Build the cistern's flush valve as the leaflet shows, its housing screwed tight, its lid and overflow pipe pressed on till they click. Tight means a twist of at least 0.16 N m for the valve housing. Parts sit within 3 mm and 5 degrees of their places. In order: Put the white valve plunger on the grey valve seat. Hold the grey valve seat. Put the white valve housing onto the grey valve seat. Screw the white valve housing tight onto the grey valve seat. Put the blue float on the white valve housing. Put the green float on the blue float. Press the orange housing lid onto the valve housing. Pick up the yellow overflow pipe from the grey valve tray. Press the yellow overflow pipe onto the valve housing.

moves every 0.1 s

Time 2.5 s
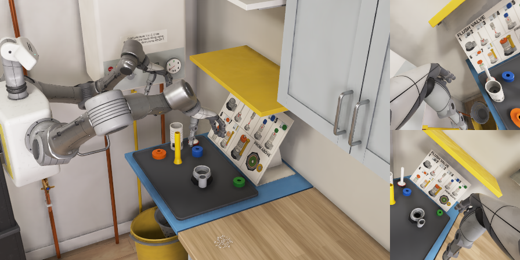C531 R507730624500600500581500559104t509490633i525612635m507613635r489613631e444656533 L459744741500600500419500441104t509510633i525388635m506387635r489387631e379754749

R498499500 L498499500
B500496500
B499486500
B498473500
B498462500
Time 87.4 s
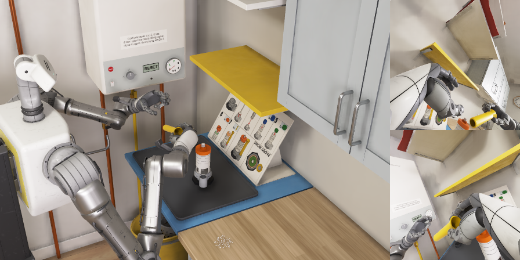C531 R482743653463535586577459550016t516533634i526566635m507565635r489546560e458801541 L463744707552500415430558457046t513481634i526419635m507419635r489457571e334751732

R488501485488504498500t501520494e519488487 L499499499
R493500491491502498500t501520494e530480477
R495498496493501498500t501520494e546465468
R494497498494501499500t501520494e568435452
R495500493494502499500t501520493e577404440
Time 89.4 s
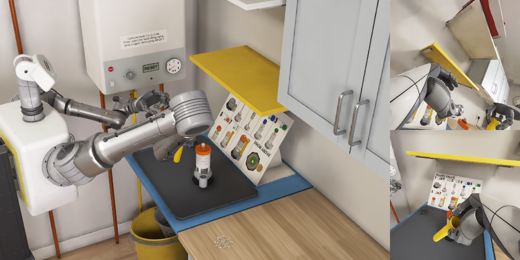C531 R486748643487586550587486547016t516533633i526566635m506565635r489546560e498659539 L463744707552500415430558457046t513481634i526419635m507419635r489457571e334752732

R521504507481506497500t500519494e486473535
R521503508481507497500t500519494e485475538
R522503508482507497500t500520494e485479540
R522504508482506497500t500520494e485482541
R521504507483506497500t500520494e486487541
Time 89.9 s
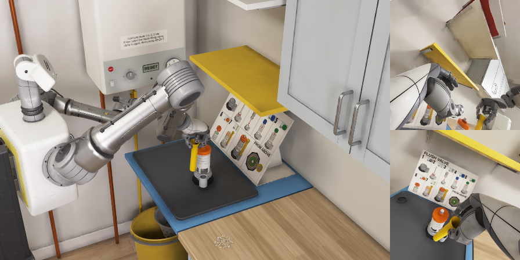C531 R501751647496598517592497538016t516533634i526566635m506565635r489546560e490647557 L463744707552500415430558457046t513481634i526419635m507419635r489457571e334752732

R518503507485505497500t500519493e490494536
R514503506487504498500t500519493e495500530
R509502503491503498500t500519493e499504521
R504501501494502499500t500519494e501505513
R502501499t500519494i498489496e504507506
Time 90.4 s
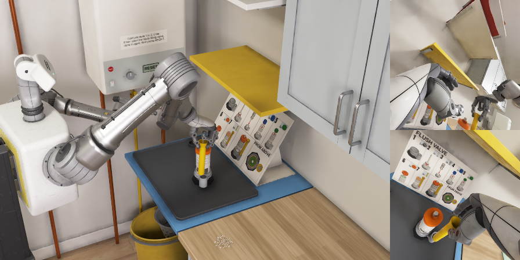C531 R507753649499600500595501532016t516533633i526566635m506565635r489546560e487646568 L463744707552500415430558457046t513481634i526419635m507419635r489457571e334752732

R501500499499500499500t500519494e505507502
Rt500519494e504505502
R499500499500500500500t500520494
Rt500520494i498490497
Rt500520494
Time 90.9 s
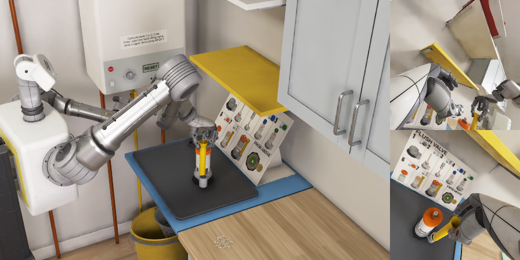C531 R507753649500600500595501532016t516533634i526566635m506565635r489546560e488648569 L463744707552500415430558457046t513481634i526419635m507419635r489457571e334752732

Rt499520494
Rt499520494
R500499498t499520494 L500498497
Rt499520493 L501498496
R500499498t499520493
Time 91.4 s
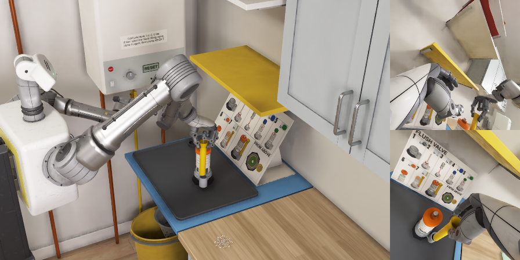C531 R507753649500600500595501532016t516533634i526566635m506565635r489546560e488648568 L463744706552500415430558457046t513481634i526419635m507419635r489457571e334752732

Rt499520493 L500499498
Rt499519493
Rt499519494
R500500498501500499500t499519494
R500501498503500498500t499519494e508510495
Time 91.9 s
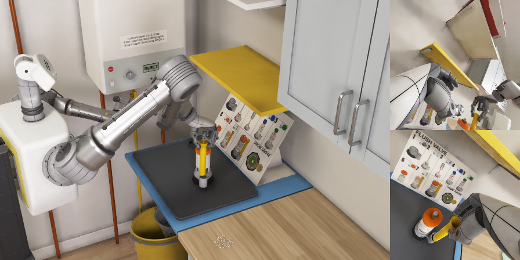C531 R507753649501600501595499532016t516533634i526566635m506565635r489546560e489648568 L463744706552500415430558457046t513481634i526419635m507419635r489457571e334752732

R500504498503500498500t499519494e512515494
R500509498t499520494m500491497e512516498
R499512498t499520494e512516501
R499513499t499520494e512517502
R499512499t499519494m500491496e511517501
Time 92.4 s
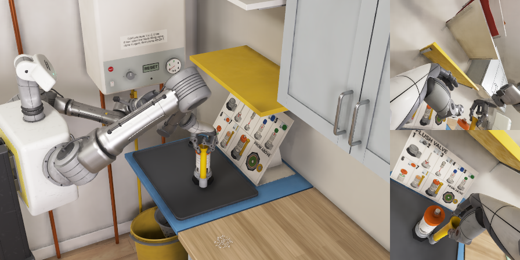C531 R508759649502600502595497532016t516533634i526566635m506565635r489546560e495656567 L463744706552500415430558457046t513481634i526419635m507419635r489457571e334752732

R499513498t499520494e510518501
R500510498t499520494e508514501
R500505499t499520494
Rt499519493
R500502498t498520493
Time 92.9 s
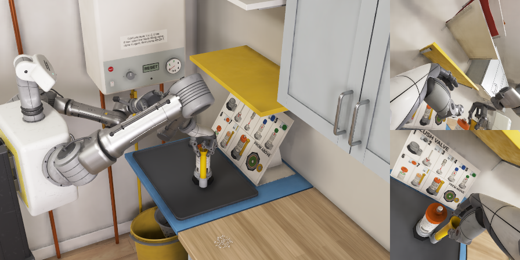C531 R507762649502600503595497532016t516533634i526566635m507565635r489546560e497660567 L463744706552500415430558457046t513481634i526419635m507419635r489457571e334752732

Rt498519493
Rt498519494
Rt498519494
R499504498t499525491i498487495m499488495
R499507498t500527490i498486494
R500509498t500528490m499487495
R500511498t500528490m500488495
